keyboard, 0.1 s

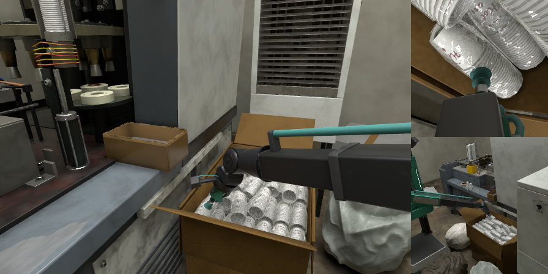R -4 461 606, -43 88 19, 50 41 -76, 0. Camera 945, -1 36 93, 100 2 0

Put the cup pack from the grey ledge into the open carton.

-
